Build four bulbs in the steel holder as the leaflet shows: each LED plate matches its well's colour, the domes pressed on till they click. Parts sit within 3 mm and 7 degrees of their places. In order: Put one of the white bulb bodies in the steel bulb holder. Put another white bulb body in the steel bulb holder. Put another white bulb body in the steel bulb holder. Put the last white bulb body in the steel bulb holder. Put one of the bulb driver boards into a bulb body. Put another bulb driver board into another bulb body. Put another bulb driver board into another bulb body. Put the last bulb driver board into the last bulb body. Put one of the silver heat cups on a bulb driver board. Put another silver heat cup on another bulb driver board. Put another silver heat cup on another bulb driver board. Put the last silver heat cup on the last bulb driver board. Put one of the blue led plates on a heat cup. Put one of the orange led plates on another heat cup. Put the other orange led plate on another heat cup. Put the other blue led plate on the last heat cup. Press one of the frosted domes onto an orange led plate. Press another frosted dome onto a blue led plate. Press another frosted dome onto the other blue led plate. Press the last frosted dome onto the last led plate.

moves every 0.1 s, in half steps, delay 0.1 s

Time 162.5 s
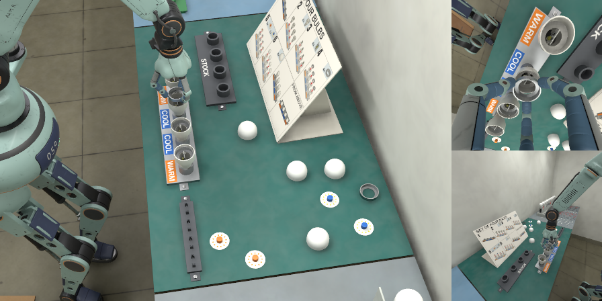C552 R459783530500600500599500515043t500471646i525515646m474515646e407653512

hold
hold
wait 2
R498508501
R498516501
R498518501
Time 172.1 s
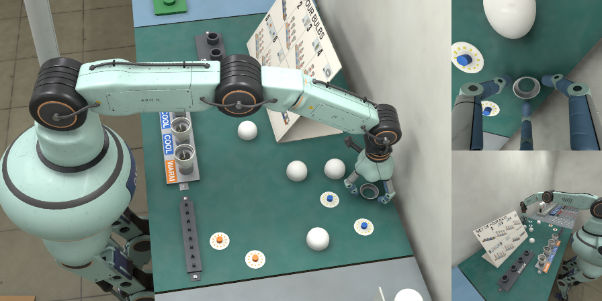C552 R586807463506600500598494517059t500463646i532519647m467518647e501713464

hold
hold
Rt500511500i490494500m510495500
Rt500503500i496498499m504498499
Rt500506499i491495498m509495498
Rt500509497i488493496m512493496
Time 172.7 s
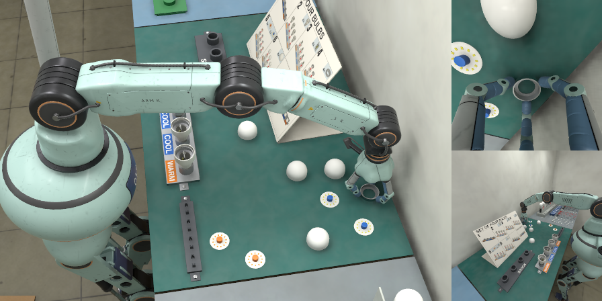C552 R586807463506600500598494517047t500468646i527515646m473515646e501714464

R497486502
R491464505
R478444518
R450434534
R430436546
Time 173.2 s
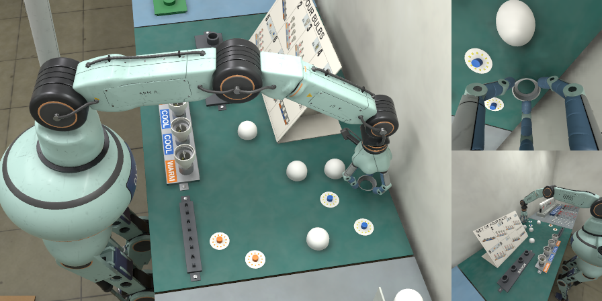C552 R583799466506600500598494516043t500469646i525515646m474514646e500703465

R418446555
R414458559
R413466560
R412470559
R412472559
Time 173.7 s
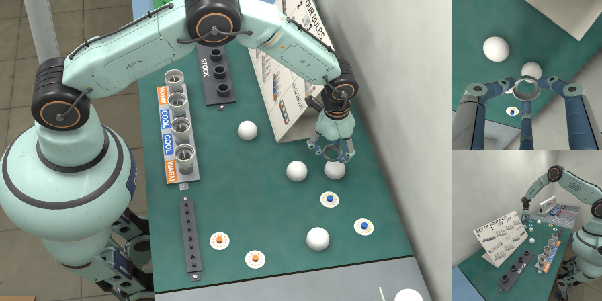C552 R560786481507600500598493516043t500469646i525515646m474514646e489672473

R411476561
R411478561
R409480562
R411482561
R411484561
